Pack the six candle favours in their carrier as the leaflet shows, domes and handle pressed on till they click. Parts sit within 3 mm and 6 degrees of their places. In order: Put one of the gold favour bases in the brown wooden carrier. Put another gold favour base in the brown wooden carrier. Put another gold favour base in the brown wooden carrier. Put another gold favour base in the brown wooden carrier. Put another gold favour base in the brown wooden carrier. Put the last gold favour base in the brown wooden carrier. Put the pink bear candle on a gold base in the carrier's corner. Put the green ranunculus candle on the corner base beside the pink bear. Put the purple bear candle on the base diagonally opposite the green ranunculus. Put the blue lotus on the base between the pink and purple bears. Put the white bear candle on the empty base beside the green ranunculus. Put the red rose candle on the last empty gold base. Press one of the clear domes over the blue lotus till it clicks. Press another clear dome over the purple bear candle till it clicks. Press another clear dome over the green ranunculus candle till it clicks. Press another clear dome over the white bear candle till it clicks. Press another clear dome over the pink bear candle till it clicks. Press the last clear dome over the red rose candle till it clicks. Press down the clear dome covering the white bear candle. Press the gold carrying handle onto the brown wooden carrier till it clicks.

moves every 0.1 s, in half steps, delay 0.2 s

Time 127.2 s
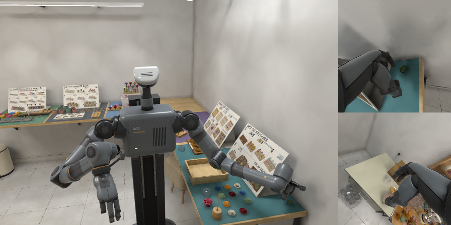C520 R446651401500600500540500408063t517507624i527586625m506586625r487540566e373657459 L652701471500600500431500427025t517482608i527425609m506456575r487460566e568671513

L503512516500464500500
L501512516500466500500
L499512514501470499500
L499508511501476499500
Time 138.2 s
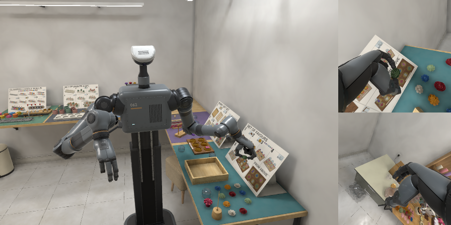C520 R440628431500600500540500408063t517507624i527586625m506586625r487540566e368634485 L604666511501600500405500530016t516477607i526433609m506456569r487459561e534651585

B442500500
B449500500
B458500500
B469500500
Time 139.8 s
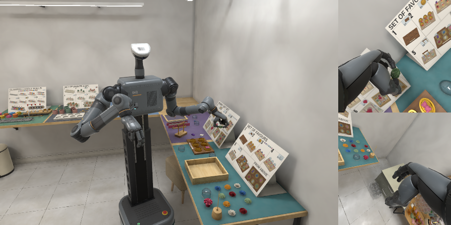C520 R459628494500600500565500424063t517507624i527586625m506586625r487540566e371634528 L593666617500600500400500502017t517478607i526433609m506456569r487459561e506651667

B459498555
R497502497 B466498546
B475499535
L502500493 B486499519
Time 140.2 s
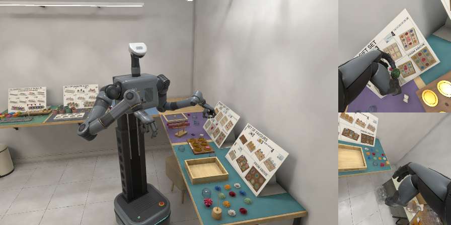C520 R471628516500600500578500437063t517507624i527586625m506586625r487540566e379634532 L580666663500600500402500483017t517478607i526433609m506456569r487459561e484651695

R503502492 L505500490 B495499507
R502504490 B500499509
B501499522
R501500501 B500499539
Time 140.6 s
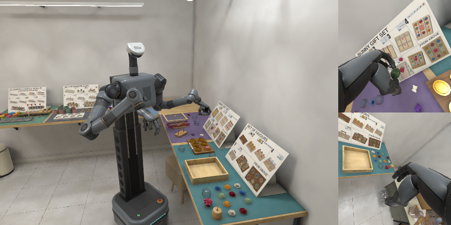C520 R474628522500600500581500442063t517507624i527586625m506586625r487540566e382634534 L574666674501600500403501478017t517478607i526433609m506456569r487459561e474651704

L498500507 B499499552
B499499561
L498502504 B500499567
R501500499 L500500500 B500499571
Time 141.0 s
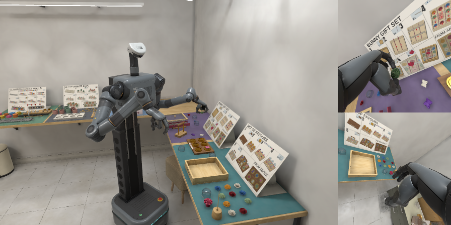C520 R488628528500600500588500452063t517507624i527586625m506586625r487540566e392634530 L569666691500600501406500466017t517478607i526433609m506456569r487459561e468651708

B500499574
R500500500 B499499574
B499499571
B500499566
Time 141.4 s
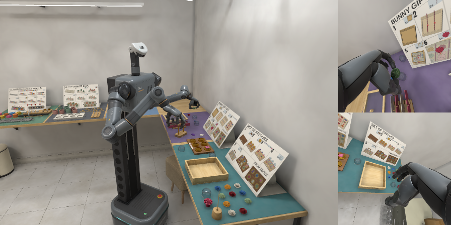C520 R511628543500600500596500472063t517507624i527586625m506586625r487540566e416634525 L555666720500600501416500446017t517478607i526433609m506456569r487459561e452651715

B500499557
B500499547
B500499534
L500500497 B501499521
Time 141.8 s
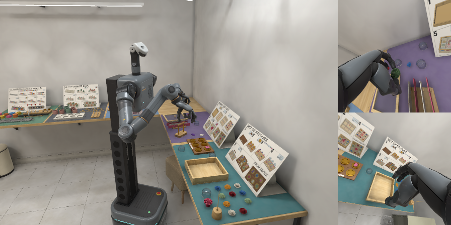C520 R527628561500600500600500491063t517507624i527586625m506586625r487540566e439634525 L537666744500600500427500431017t517478607i526433609m506456569r487459561e436651719

R499500499 L500500497
R499500496 L503500497
hold
R499500499
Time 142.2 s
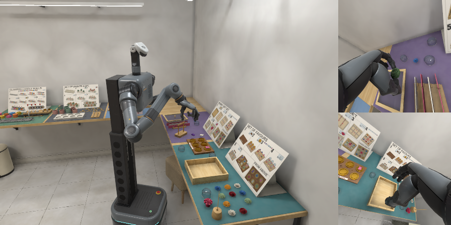C520 R531628567500600500600500496063t517507624i527586625m506586625r487540566e447634526 L531666749500600500431500428017t517478607i526433609m506456569r487459561e431651719

hold
hold
hold
hold
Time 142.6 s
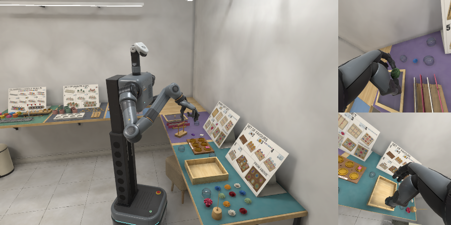C520 R531628566500600500600500496063t517507624i527586625m506586625r487540566e447634526 L532666748500600501431500428017t517478607i526433609m506456569r487459561e431651719

L500500492 B500500500
L504502483499502501500
L504506475499504501500
L506508465500506500500
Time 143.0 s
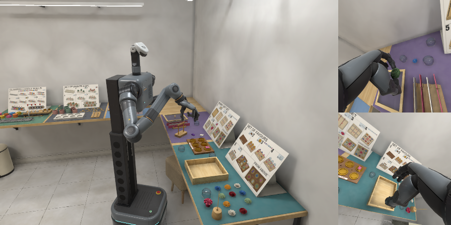C520 R531628566500600500600500496063t517507624i527586625m506586625r487540566e447634526 L532666747500600500431500428017t517478607i526433609m506456569r487459561e431651719

L508508455500506500500
L510510445500508500500
L512512433500510500500
L513516424499510499500
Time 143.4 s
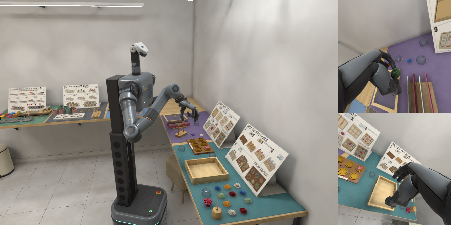C520 R531628566500600500600500496063t517507624i527586625m506586625r487540566e447634526 L533668739500600500428500431017t517478607i526433609m506456569r487459561e431652717

L516518416499512499500
L518518409500514500500e512508492
L518520403499514501500e517508493
L517524399499514501500e522512486
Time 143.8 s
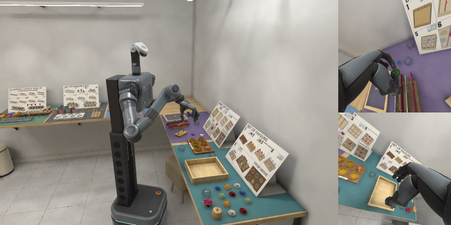C520 R531628566500600500600500496063t517507624i527586625m506586625r487540566e447634526 L537671722500600500422501437017t517478607i526433609m506456569r487459561e432654714

L519524395499516501500e524514482
L519522395500516500500e528514480
L519522398499514499500e531514478
L519524398497514500500
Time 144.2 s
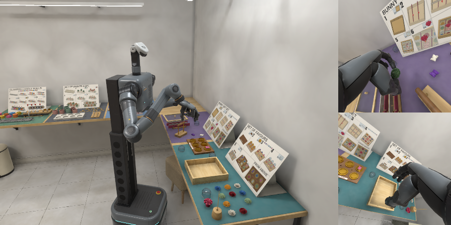C520 R531628566500600500600500496063t517507624i527586625m506586625r487540566e447634526 L541676699500600500416500446017t517478607i526433609m506456569r487459561e437656711

L519526398499516501500
L519524398499516501500e547510490
L519524398499514499500e555508499
L519526398499514499500e551508482
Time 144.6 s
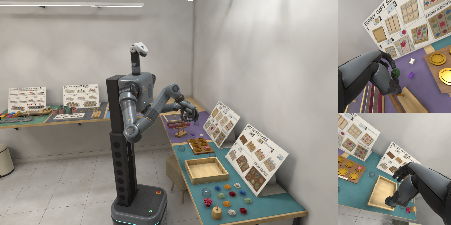C520 R531628566500600500600500496063t517507624i527586625m506586625r487540566e447634526 L545681677500600500410500456017t517478607i526433609m506456569r487459561e444660706

L520528396497516500500e556506479
L519526398499516501500e562504482
L519528398499514501500e569500484
L520530399497514500500e566498478
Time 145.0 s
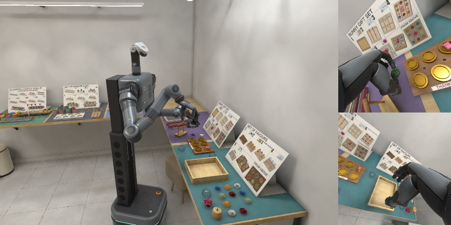C520 R531628566500600500600500496063t517507624i527586625m506586625r487540566e447634526 L549687654500600500406500466017t517478607i526433609m506456569r487459561e457661703

L520530405499514499500e566494478
L517528410499514499500e562492474
L515528417497512500500e555490472
L513530424497512500500e557486476
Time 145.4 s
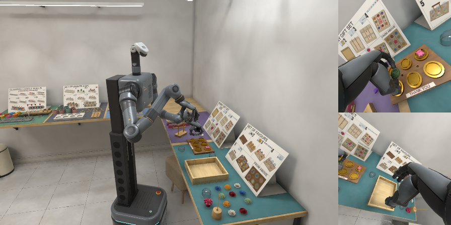C520 R531628566500600500600500496063t517507624i527586625m506586625r487540566e447634526 L553693632500600501403500477017t517478607i526433609m506456569r487459561e472661698

L512528436497510500500e559480485
L510526448499508501500e548484484
L508526461499508501500e527490482
L505524469e521492487
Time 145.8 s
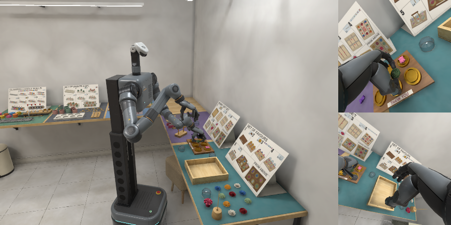C520 R531628566500600500600500496063t517507624i527586625m506586625r487540566e447634526 L555700617500600500401500484017t517478607i526433609m506456569r487459561e485658693

L502520482499504499500e520490498
L502516493499504499500e515492505
L501508499e508496503
L500502500
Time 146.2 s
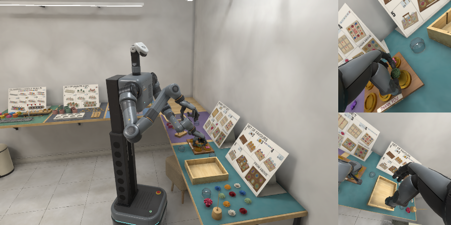C520 R531628566500600500600500496063t517507624i527586625m506586625r487540566e447634526 L556705611500600500401500489017t517478607i526433609m506456569r487459561e491655690

hold
hold
L494504500
L490510501
L489514502
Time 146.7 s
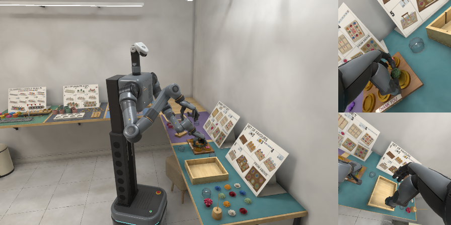C520 R531628566500600500600500496063t517507624i527586625m506586625r487540566e447634526 L556706611500600500401500489017t517478607i526433609m506456569r487459561e491655690

L493512501
L497510500
L497508500i500501500
hold
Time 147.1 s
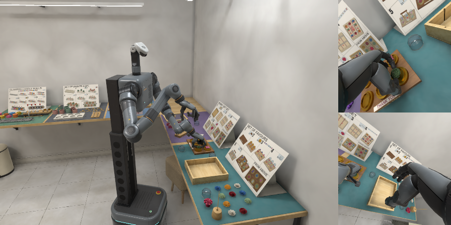C520 R531628566500600500600500496063t517507624i527586625m506586625r487540566e447634526 L555708611500600500401500489017t517478607i526433609m506456569r487459561e490656691

Lt500501500i500499500
Lt500502500i500499500
Lt500503500i500498500
Lt500503500i500497500
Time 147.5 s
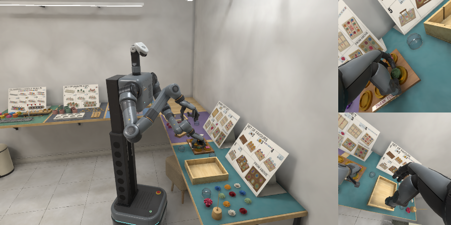C520 R531628566500600500600500496063t517507624i527586625m506586625r487540566e447634526 L554709611500600500401500489017t517478607i526433609m506456569r487459561e490656691

Lt500503500i500496500
Lt500501500i500496500
Li500496500
hold
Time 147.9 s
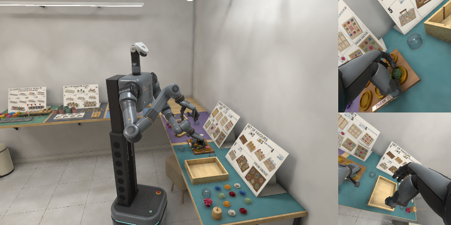C520 R531628566500600500600500496063t517507624i527586625m506586625r487540566e447634526 L554709611500600500401500489022t517482607i526430609m506456569r487459561e490656691

Lm500500503r500500503
Lm500500504r500501504
L500500500m500500504r500501504
Lm500500503r500500503
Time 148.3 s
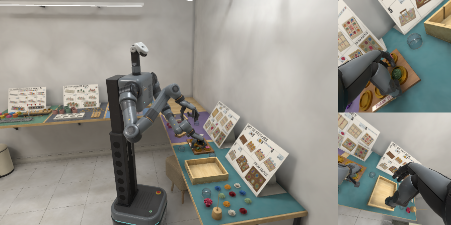C520 R531628566500600500600500496063t517507624i527586625m506586625r487540566e447634526 L554709611500600500401500489024t517482607i526426609m506456570r487459562e490656691

Lr500500502
L500498500
L500486500
L501476501501504501500
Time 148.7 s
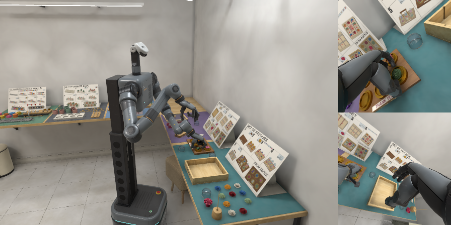C520 R531628566500600500600500496063t517507624i527586625m506586625r487540566e447634526 L554709611500600500401500489024t517482607i526426609m506456574r487460566e490656691

L501476513501516501500
L500480524500526500500t500501500i500499500
L501486534500532500500
L501490537500534500500e507486568
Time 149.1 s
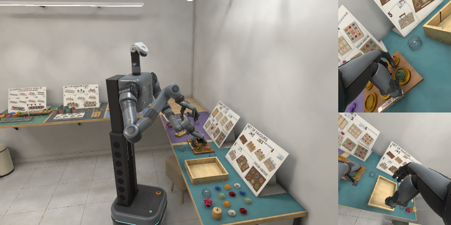C520 R531628566500600500600500496063t517507624i527586625m506586625r487540566e447634526 L554705613500600500400500497024t517482607i526426609m506456575r487460567e490655693

L502492538500536500500
L502494538499536501500
L501496540499536501500
L499496538500536500500
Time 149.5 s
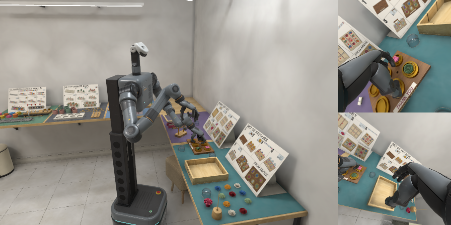C520 R531628566500600500600500496063t517507624i527586625m506586625r487540566e447634526 L554703621500600501403500523025t517483607i527425609m506456575r487460567e492653707

L499494538500534500500
L501494540499534501500
L501496540499536501500e512454559
L499498538500536500500e517450555
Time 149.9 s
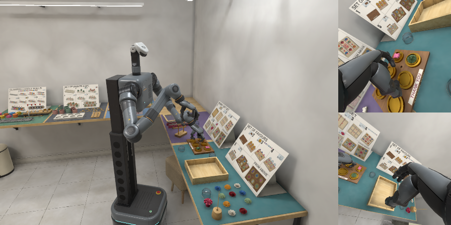C520 R531628566500600500600500496063t517507624i527586625m506586625r487540566e447634526 L554702629500600501412500548025t517483607i527425609m506456575r487460567e492647721

L501500537500536500500
L501498537499536501500
L501498540499536501500
L499498538500534500500
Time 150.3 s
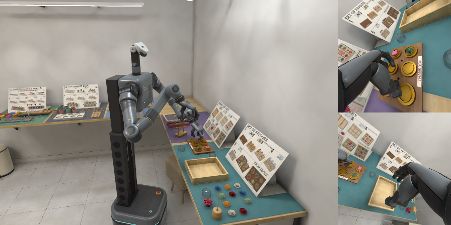C520 R531628566500600500600500496063t517507624i527586625m506586625r487540566e447634526 L554702638500600500429500570025t517483607i527425609m506456575r487460567e495637732

L499498538500534500500
L501500537499536501500
L502500538500536503500
L502500538501536501500
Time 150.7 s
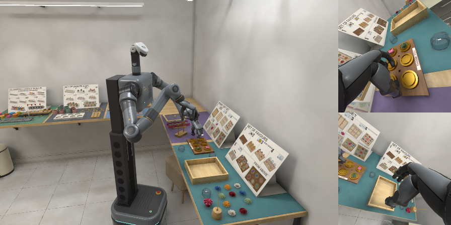C520 R531628566500600500600500496063t517507624i527586625m506586625r487540566e447634526 L553702647500600500450500587025t517483607i527425609m506456575r487460567e499625740

L499500538500536500500
L499500538500536500500
L501500540501536501500
L501502540501536501500
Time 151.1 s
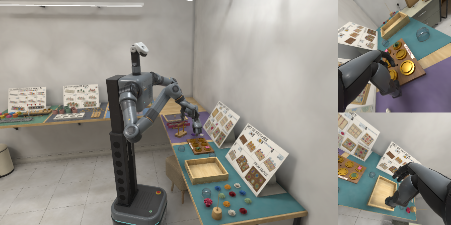C520 R531628566500600500600500496063t517507624i527586625m506586625r487540566e447634526 L554702655500600500475500597025t517483607i527425609m506456575r487460567e505611743

L498502537500536503500
L498502537500536503500e507492496
L498502540501536501500e504500496
L499502538501538501500e500508497
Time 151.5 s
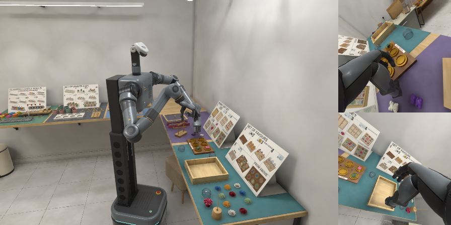C520 R531628566500600500600500496063t517507624i527586625m506586625r487540566e447634526 L554703664500600500502500600025t517483607i527425609m506456575r487460567e508604743

L496506538501538501500e503510495
L498506537500536500500
L499506535500534500500
L500508533501530501500
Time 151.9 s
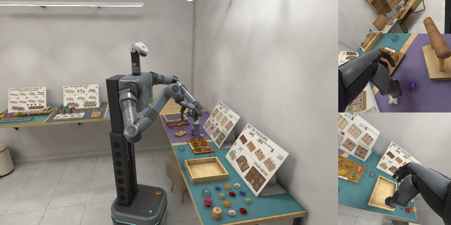C520 R531628566500600500600500496063t517507624i527586625m506586625r487540566e447634526 L553704673500600500529500596025t517483607i527425609m506456575r487460567e508605742

L500510524501524501500
L501510516500518500500
hold
L499502501501502501500
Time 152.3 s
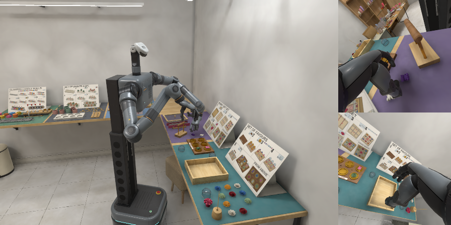C520 R531628566500600500600500496063t517507624i527586625m506586625r487540566e447634526 L553705679500600500548500588025t517483607i527425609m506456575r487460567e509607741

hold
L500500500500500500500
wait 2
L498506504500502500500
L497514505501504499500
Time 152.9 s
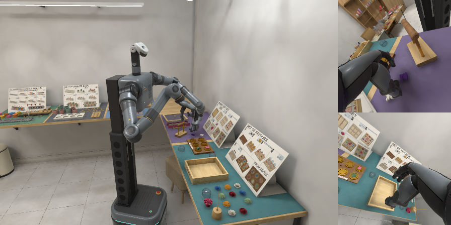C520 R531628566500600500600500496063t517507624i527586625m506586625r487540566e447634526 L553706679500600500551500586025t517483607i527425609m506456575r487460567e509608740

L496526504
L497534503500502500500
L497536503
L500532500
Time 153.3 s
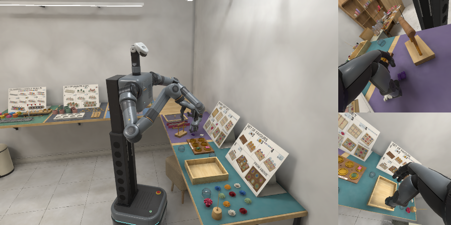C520 R531628566500600500600500496063t517507624i527586625m506586625r487540566e447634526 L553709680500600500552500585025t517483607i527425609m506456575r487460567e509610739

L500520500
hold
hold
hold
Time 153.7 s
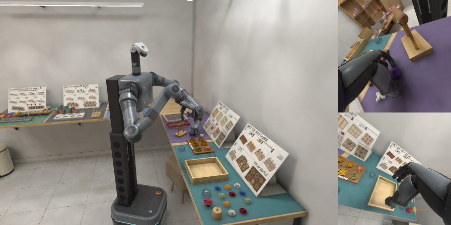C520 R531628566500600500600500496063t517507624i527586625m506586625r487540566e447634526 L553716680500600500553500585025t517483607i527425609m506456575r487460567e510614737

L500502500
L500506500
L500510500
L500512500
L500512500
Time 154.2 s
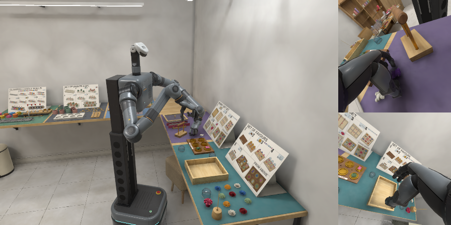C520 R531628566500600500600500496063t517507624i527586625m506586625r487540566e447634526 L552716680500600500553500585025t517483607i527425609m506456575r487460567e510614737

L500500500
hold
hold
hold
